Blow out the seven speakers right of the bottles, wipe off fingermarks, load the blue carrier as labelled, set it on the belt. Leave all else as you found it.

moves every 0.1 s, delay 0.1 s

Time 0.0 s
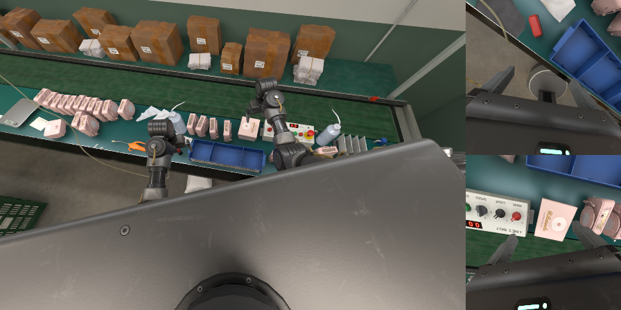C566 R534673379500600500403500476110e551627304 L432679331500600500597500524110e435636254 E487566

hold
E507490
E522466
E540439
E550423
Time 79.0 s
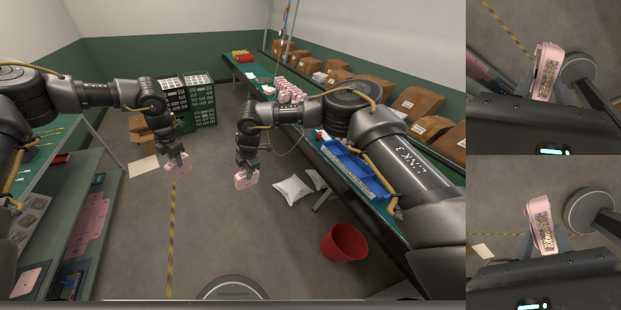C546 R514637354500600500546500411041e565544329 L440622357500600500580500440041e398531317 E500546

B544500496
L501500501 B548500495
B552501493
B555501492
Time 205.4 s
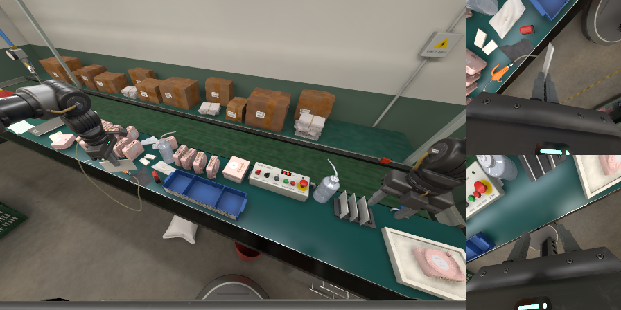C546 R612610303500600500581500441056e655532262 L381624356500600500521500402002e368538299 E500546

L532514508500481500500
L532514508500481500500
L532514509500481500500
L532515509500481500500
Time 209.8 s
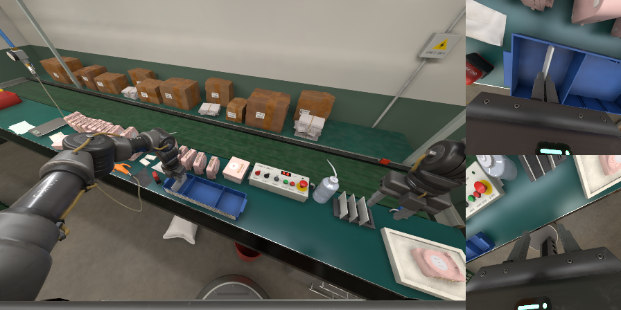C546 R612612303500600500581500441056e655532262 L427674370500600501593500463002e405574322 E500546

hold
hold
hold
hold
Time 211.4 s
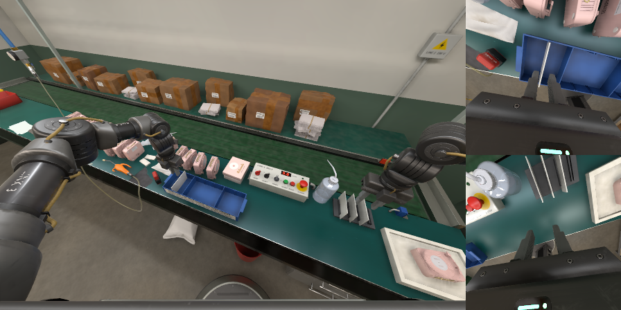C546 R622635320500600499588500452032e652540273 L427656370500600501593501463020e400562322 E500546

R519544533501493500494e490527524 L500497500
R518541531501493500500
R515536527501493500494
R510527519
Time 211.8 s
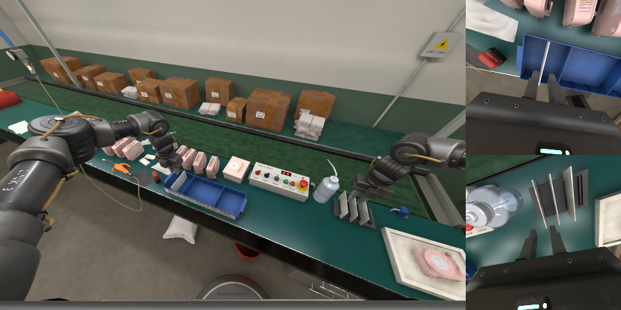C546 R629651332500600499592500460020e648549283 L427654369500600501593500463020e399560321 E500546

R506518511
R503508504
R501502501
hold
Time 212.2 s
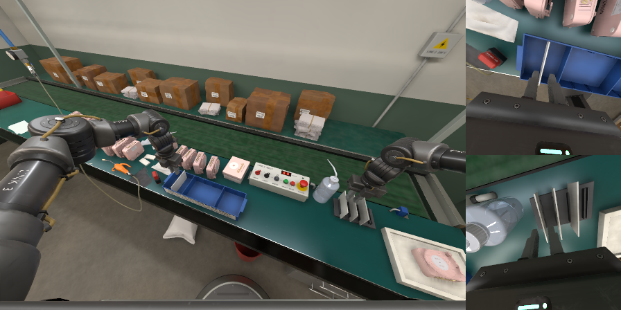C546 R631658336500600500593500463020e645553288 L427654369500600501593500463020e399560321 E500546

hold
hold
hold
R499500500
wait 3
R500504500
R500510501500499500500
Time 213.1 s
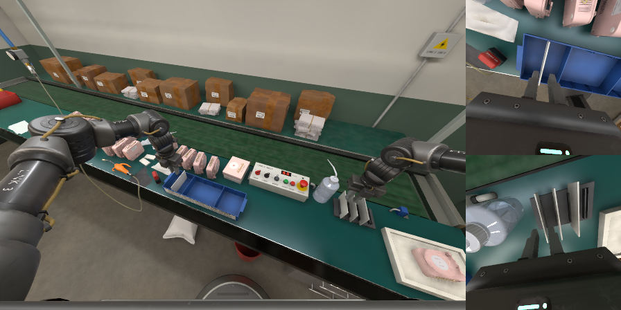C546 R631658337500600500593500463020e645553288 L427654369500600501593500463020e399561321 E500546

R499516501
R499520501500499500500
R500522500
R500520500
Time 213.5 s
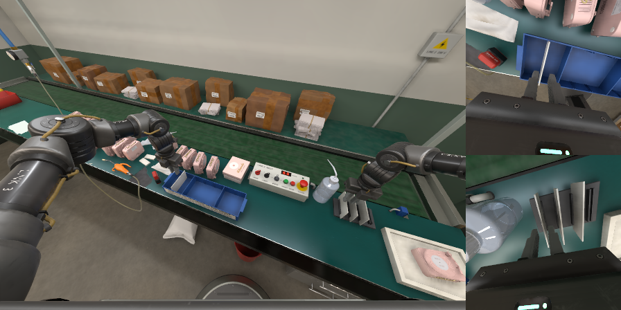C546 R631664337500600500593500464020e644557290 L427654369500600501593500463020e399561321 E500546

R500517500
R500512500
R500507500
hold
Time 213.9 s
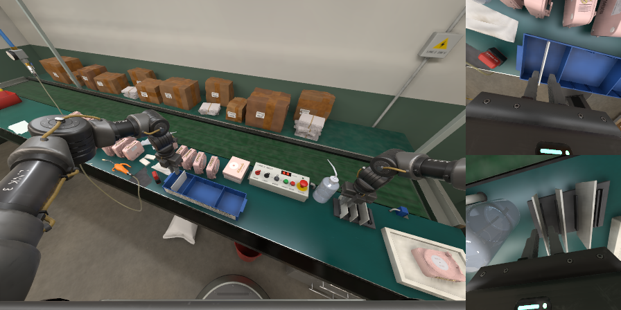C546 R631671337500600500593500464020e642561292 L427654369500600501593500463020e399561321 E500546

hold
R500500500500500500480
hold
hold
hold
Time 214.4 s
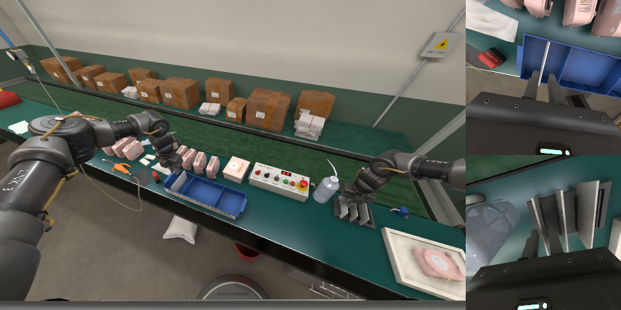C546 R631672337500600500593500464015e642561292 L427654370500600501593500463020e399561321 E500546

hold
hold
hold
hold
R499493499
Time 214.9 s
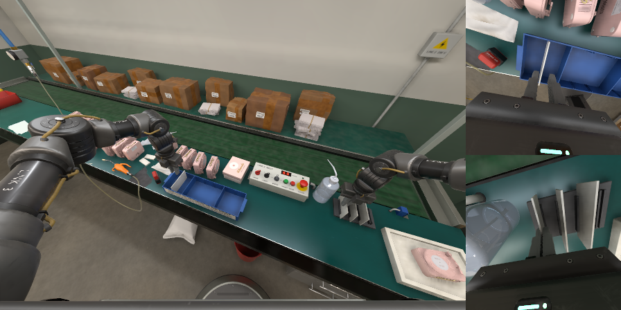C546 R631672337500600500593500464001e642561292 L427654369500600501593500463020e399561321 E500546

R499484499
R499470499e506480494
R498461495500500500500
R493459483
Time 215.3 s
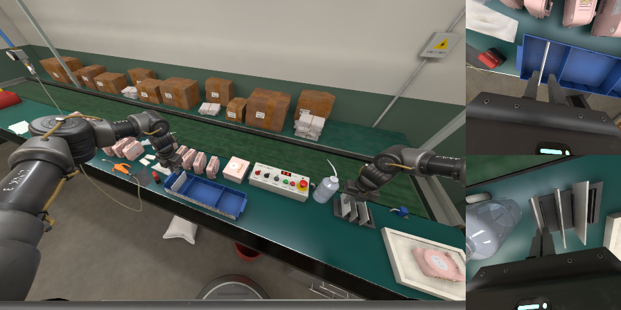C546 R631664337500600500593500464001e643558290 L427655369500600501593500463020e399561321 E500546

R487464470e520489470
R477470466e517493472
R468475470e510495483
R455484483e495494507
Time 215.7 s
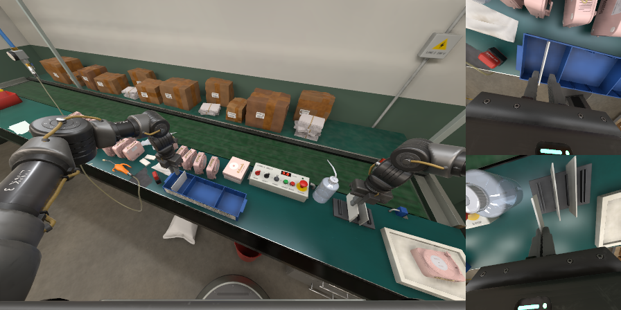C546 R624650326500600501593500464001e650552280 L427655370500600501593500463020e399561322 E500546

R446492497e486497526
R440498506e476498540
R440500509
R440500510
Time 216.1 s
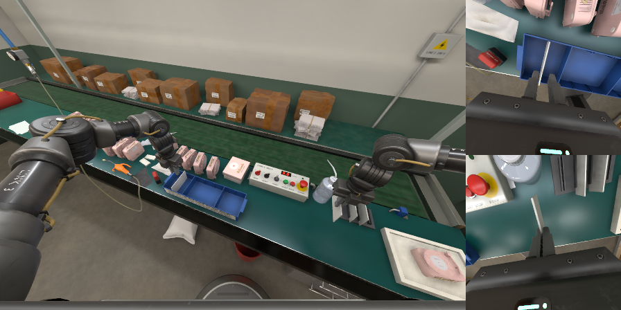C546 R603647324500600500593500464001e646550288 L427655369500600501593500463020e399561321 E500546

R439500509e462498545
R440500509e459497543
R440499510e454499541
R440500510e452501538
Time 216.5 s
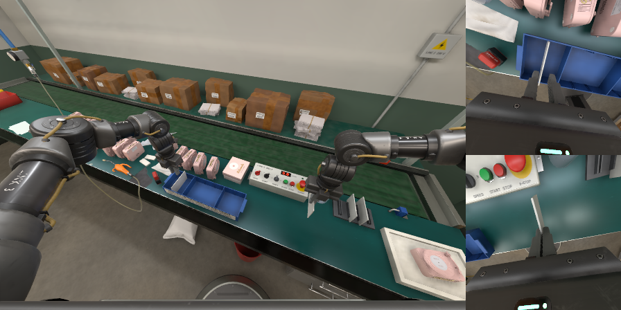C546 R578647328500600500593500464001e630550306 L427655370500600501593501463020e399561322 E500546

R441500510
R441500509
R441500509
R439499510
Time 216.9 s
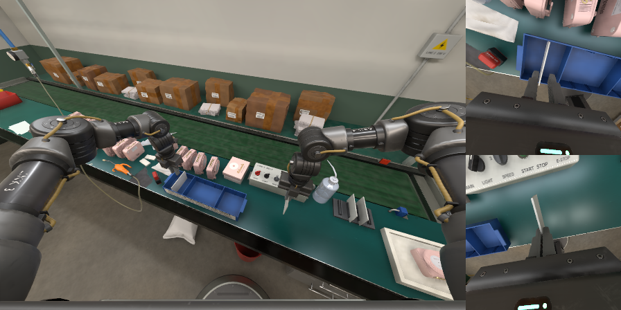C546 R554647332500600500593500464001e610551320 L427655369500600501593500463020e399561321 E500546

R440500510e444500521
R440500510
R441500510
R440499510
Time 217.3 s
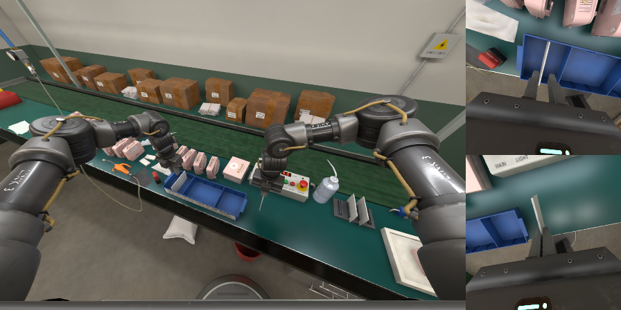C546 R530647336500600500593500464001e587551328 L427655369500600501593500463020e399561321 E500546

R442500510
R443503509
R447509508
R459520506
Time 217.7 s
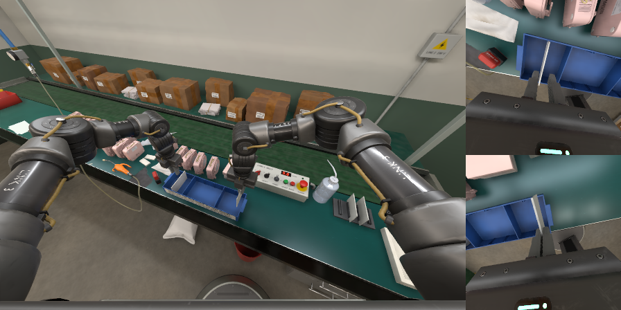C546 R506648339500600499593500464001e563554331 L427655369500600501593500463020e399561321 E500546

R475530504
R489529503
R498522501
R501511500
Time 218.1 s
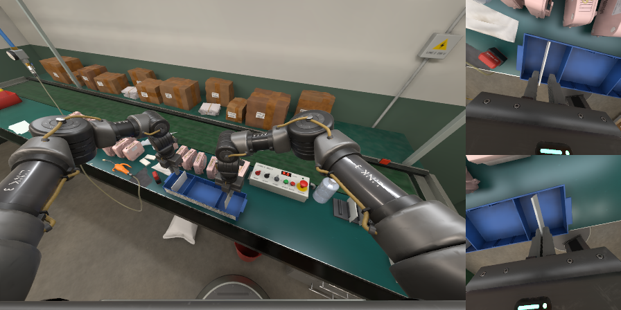C546 R496658341500600500593500464001e550562329 L428655369500600501593500463020e399561321 E500546

hold
R500500500
hold
hold
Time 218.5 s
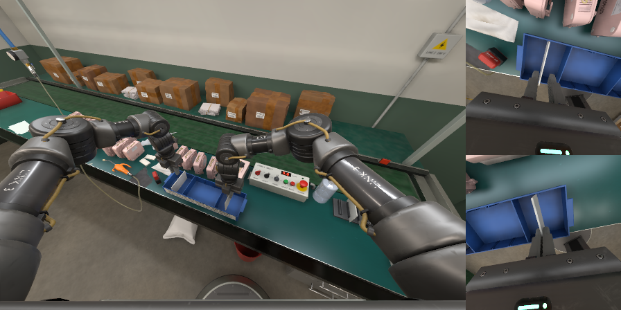C546 R497660341500600500593500464001e549564329 L427655370500600501593500463020e399561321 E500546

hold
hold
R501500499
hold
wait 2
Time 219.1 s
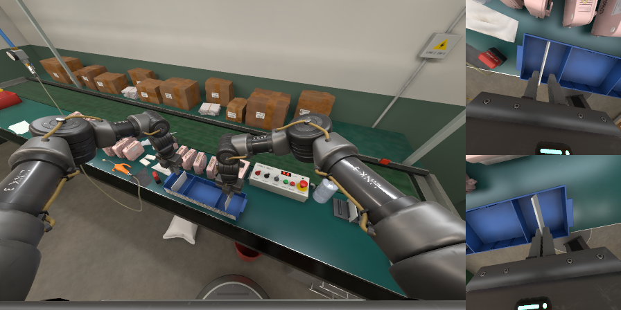C546 R497660341500600500593500464001e550564328 L427655369500600501593500463020e399561321 E500546

R500502499
R501505499500501500500
R501507500
R501506500
R500505500
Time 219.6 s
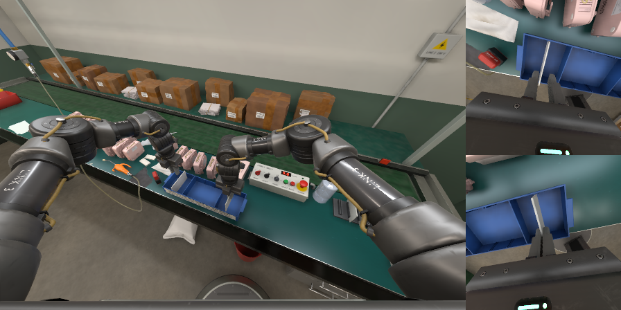C546 R497662341500600500593500463001e550565328 L427655370500600501593500463020e399561321 E500546

R499505500
hold
R500501500
hold
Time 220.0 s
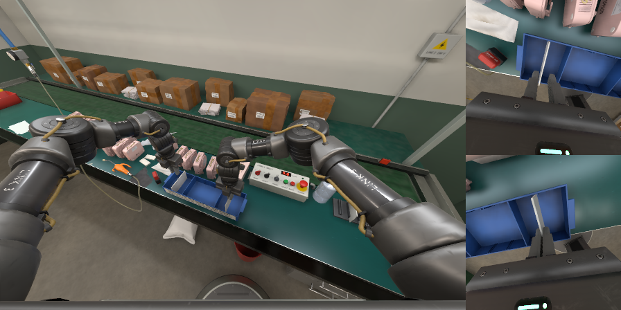C546 R497664341500600500593500463001e549566328 L427655369500600501593500463020e399561321 E500546

hold
R500506500
R500513500
R500520499e496511497
R501522500e495512497
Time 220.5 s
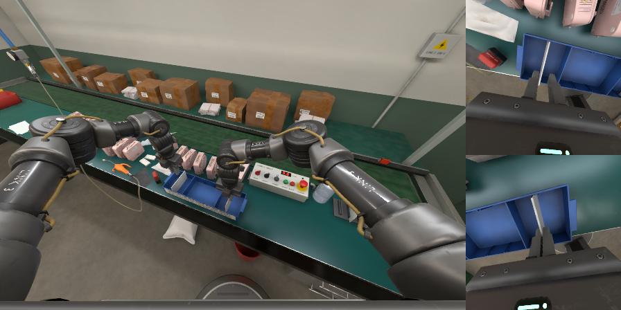C546 R497668341500600500593500463001e549568328 L427655370500600501593500463020e399561321 E500546

R500518500
R500513500
hold
hold
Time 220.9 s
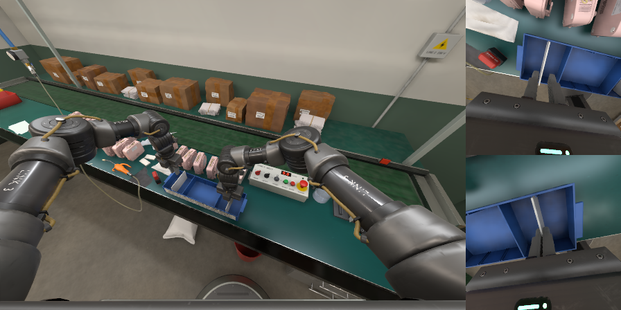C546 R497674341500600500593500463001e547572326 L427655369500600501593500463020e399561321 E500546

hold
R501501500500500500518
hold
hold
hold
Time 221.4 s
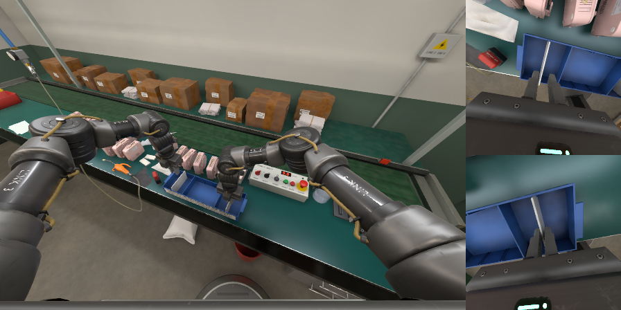C546 R497674341500600500593500463014e547573327 L427655370500600501593500463020e399561322 E500546

hold
hold
R500499499
hold
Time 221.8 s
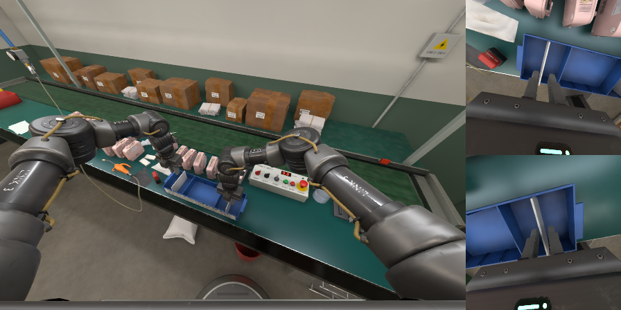C546 R497674341500600500593500463019e547573326 L427655369500600501593500463020e399561321 E500546

hold
hold
R500493500
R499485499
R498473495
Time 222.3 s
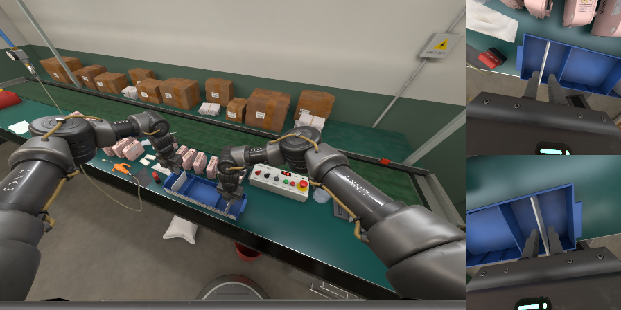C546 R497673340500600500593500463019e547572326 L427655369500600501593500463020e399561321 E500546

R496465490
R499466484
R505475481
R521485485
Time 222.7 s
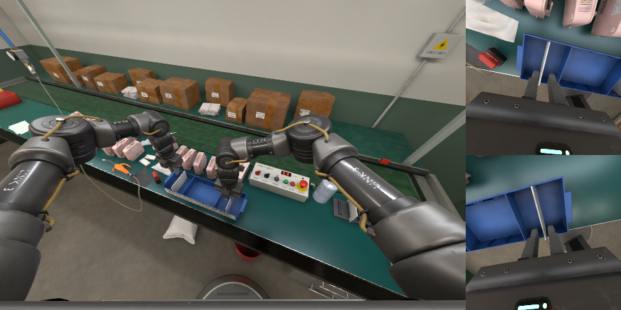C546 R496660336500600500593500463019e550564328 L428655370500600501593500463020e399561321 E500546

R539492491
R552497497e551493503
R558499499e556493500
R560500500e557492497
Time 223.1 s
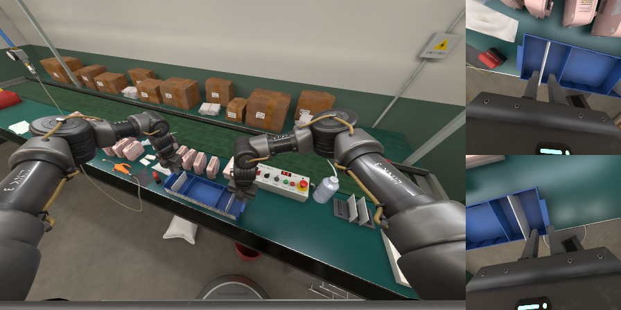C546 R513657333500600500593500463019e564561330 L427655369500600501593500463020e399561321 E500546

R560500499
R559500500
R559500500
R560500500
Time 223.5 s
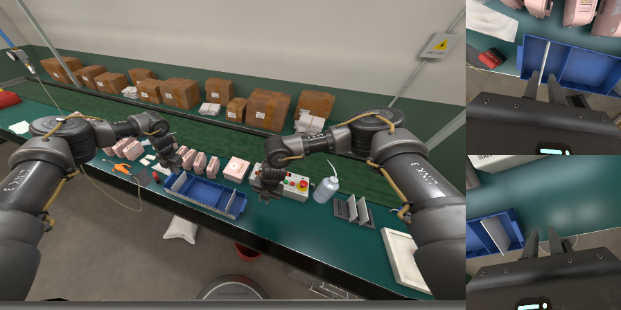C546 R537657333500600500593500463019e587559328 L428655369500600501593500463020e399561321 E500546

R560500500
R559500500e551494477
R560500500e548492475
R560500500
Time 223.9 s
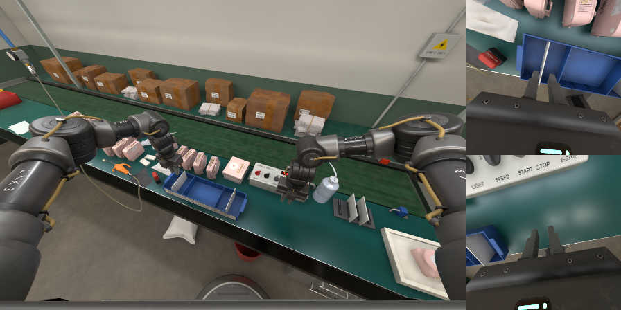C546 R561657333500600500593500463019e609557320 L427655369500600501593500463020e399561321 E500546

R560500500
R560500500
R560500501
R560500501e532493469
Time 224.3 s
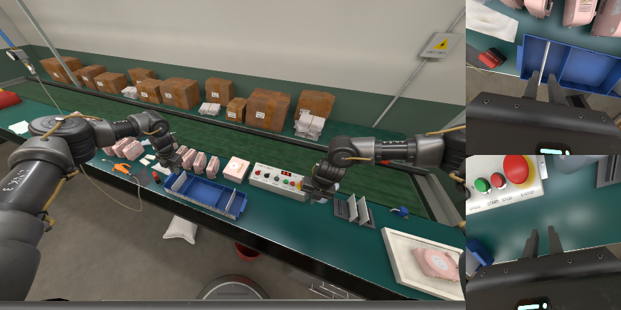C546 R585657334500600500593500463019e627555308 L427655369500600501593500463020e399561321 E500546

R560499501
R560499500
R559500499
R560500500e521505472
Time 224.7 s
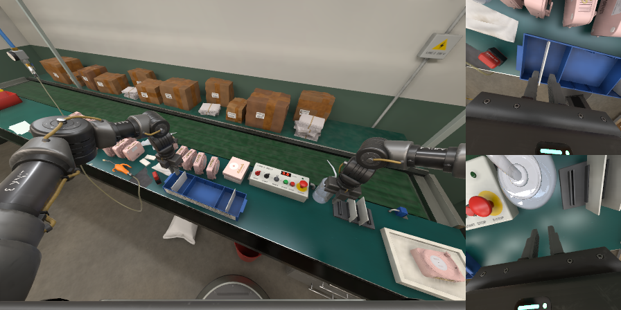C546 R610658334500600500593500463019e639553296 L427656370500600501593500463020e399561321 E500546

R559500501
R555501500
R549500501
R536503500
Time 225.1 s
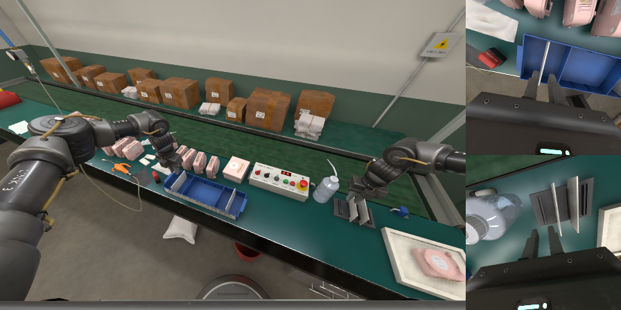C546 R632657334499600500593501463019e646554286 L427654370500600501593500463020e399560321 E500546

R522504500
R510503500
hold
hold
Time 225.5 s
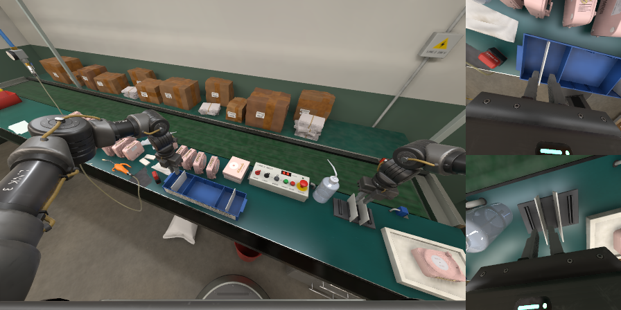C546 R641658335500600500593500463019e648555284 L427654369500600501593500463020e399561321 E500546

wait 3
R499500500
hold
R499500500
hold
hold
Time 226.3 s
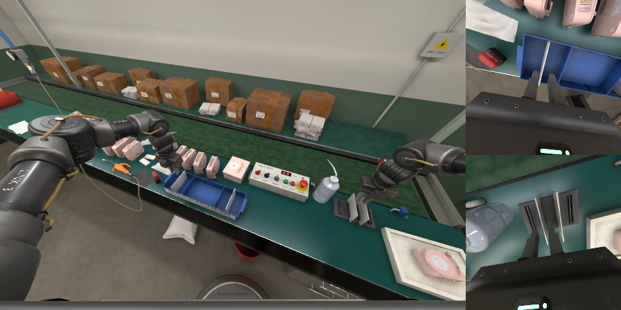C546 R641658335500600500593500463019e648555284 L427654369500600501593500463020e399561321 E500546

hold
R500504500
R499510501
R498517501500499500500
R499520501
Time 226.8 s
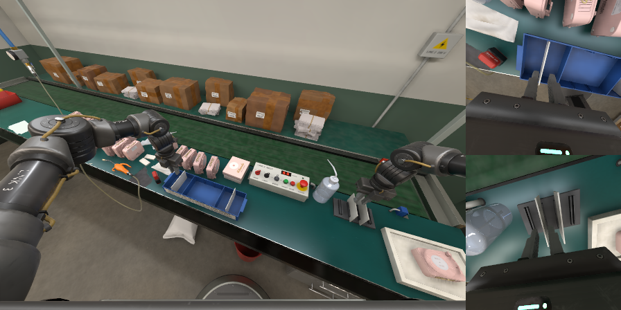C546 R640661335500600500593500463019e647556285 L427654370500600501593500463020e399561322 E500546

R499521500500499500500
R500520500
R500516500
R500513500
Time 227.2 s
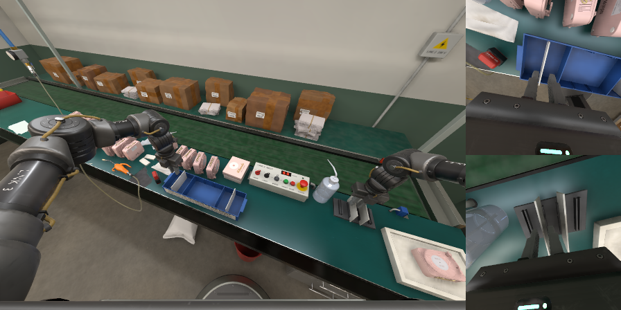C546 R640669335500600500593500464019e645560287 L427654369500600501593500463020e399561321 E500546

R500507500
hold
hold
R499500500500500500480
hold
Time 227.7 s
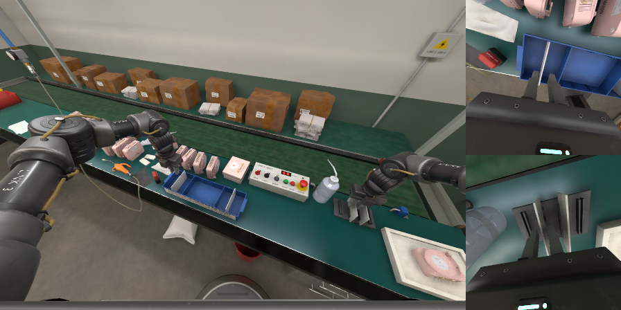C546 R640672335500600500593500464019e644562288 L427654369500600501593500463020e399561321 E500546

R500500500
hold
hold
hold
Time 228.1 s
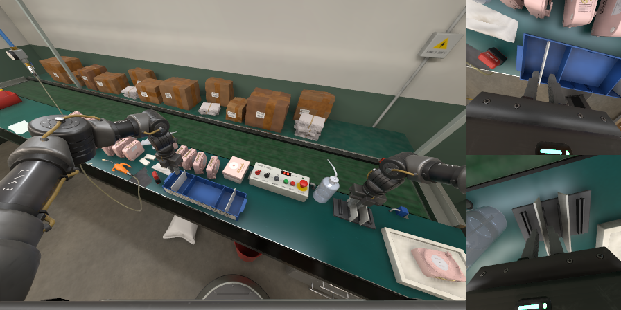C546 R640672335500600500593500464019e644562288 L427654369500600501593500463020e399561321 E500546

hold
hold
hold
hold
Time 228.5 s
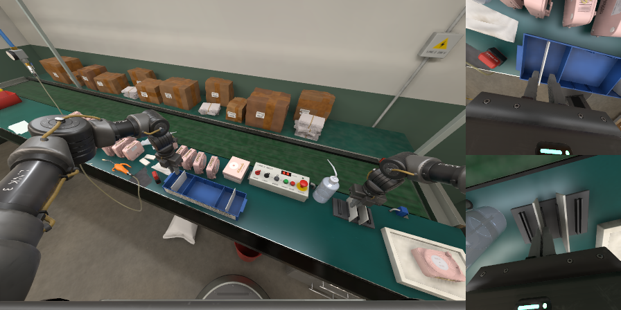C546 R640672335500600500593500464002e644562288 L427654369500600501593500463020e399561321 E500546

R500494500
R500487500
R500475500
R499464499e507479490
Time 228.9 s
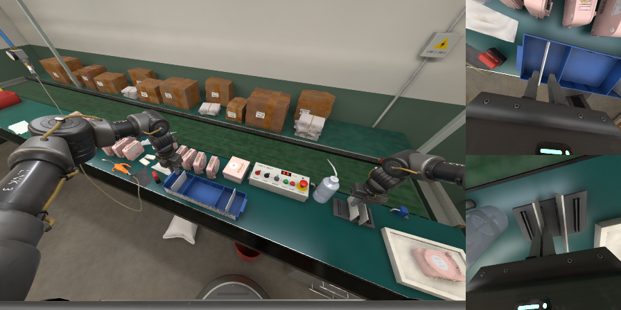C546 R640668335500600500593500464002e645561287 L427654369500600501593500463020e399561321 E500546

R499454500e508475490
R500449499e508474488
R500447499e508475487
R500446500e506476488
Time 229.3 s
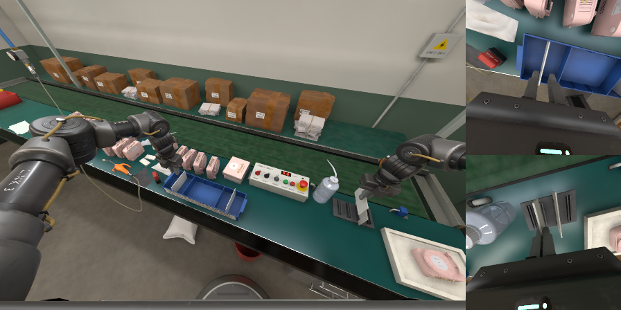C546 R640650335500600500593500464002e648553283 L427655369500600501593500463020e399561321 E500546

R500446500
R500447500
R500451500
R500458500e498477498
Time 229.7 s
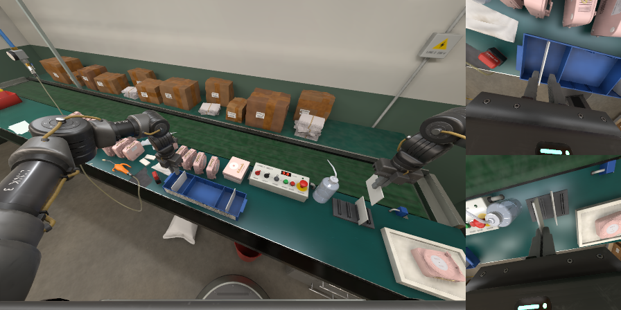C546 R640629335500600500593500464002e650544278 L427655369500600501593500463020e399561321 E500546

R500470500e497477499
R500481500
R500491500
hold
